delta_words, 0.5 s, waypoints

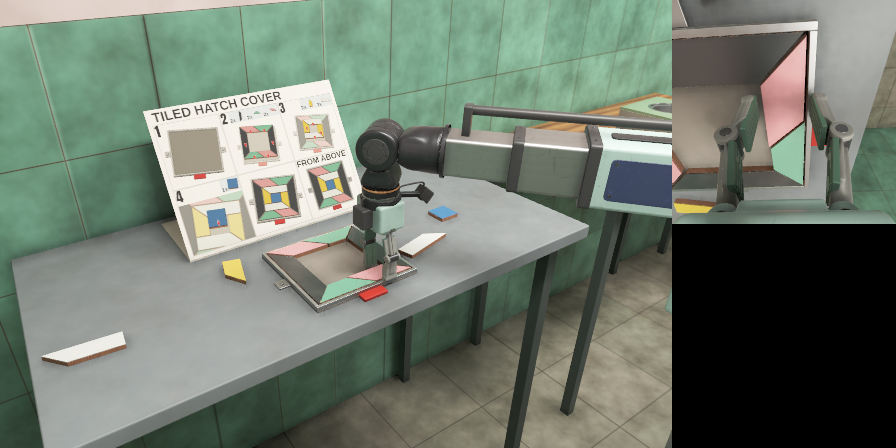R 65 517 815, 0 100 0, 52 0 -85, 47. Base. Camera 1384, -1 47 88, 100 3 0

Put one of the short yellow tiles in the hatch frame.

R left 13 up 14 away 1 ccw 4 open 5
